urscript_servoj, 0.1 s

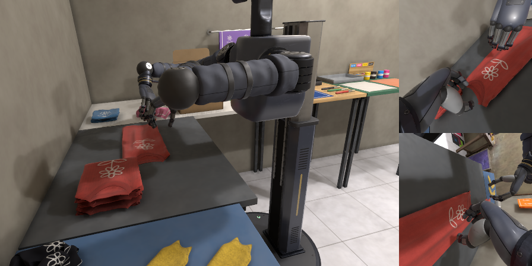R joints 45 68 -41 111 -74 73 85, 470 -260 112, 47 12 -88, -45 88 -12, 39, tips 15 20 124, 21 74 126, 4 74 126, -13 75 122, -27 76 109. L joints 90 15 -92 127 48 -94 97, 411 -48 143, 8 -2 -100, -97 24 -9, 40, tips 15 -20 124, 21 -74 125, 4 -74 125, -13 -75 121, -28 -76 109. Torso joints 637. Base. Camera 484 847 457, -21 -90 -38, -97 25 -5
servoj([0.7812, 1.1895, -0.7226, 1.9364, -1.2946, 1.2744, 1.4834]) # right
rq_move(150) # right
set_thumb([0.015, 0.020, 0.124]) # right
set_index([0.021, 0.074, 0.126]) # right
set_middle([0.004, 0.074, 0.126]) # right
set_ring([-0.013, 0.075, 0.122]) # right
set_little([-0.027, 0.076, 0.109]) # right
servoj([1.5795, 0.2616, -1.6079, 2.2151, 0.8313, -1.6386, 1.6925]) # left
rq_move(150) # left
set_thumb([0.015, -0.020, 0.124]) # left
set_index([0.021, -0.074, 0.125]) # left
set_middle([0.004, -0.074, 0.125]) # left
set_ring([-0.013, -0.075, 0.121]) # left
set_little([-0.028, -0.076, 0.109]) # left
set_torso([0.637])
set_base([0.000, 0.000, 0.0000])

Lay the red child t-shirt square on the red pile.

servoj([0.8676, 1.1942, -0.8093, 1.9146, -1.2582, 1.2960, 1.6803]) # right
set_middle([0.004, 0.074, 0.125]) # right
set_little([-0.027, 0.077, 0.109]) # right
servoj([1.5800, 0.2620, -1.6069, 2.2148, 0.8328, -1.6385, 1.6918]) # left
set_thumb([0.015, -0.019, 0.124]) # left
set_little([-0.028, -0.077, 0.109]) # left
set_base([0.000, 0.000, -0.0004])
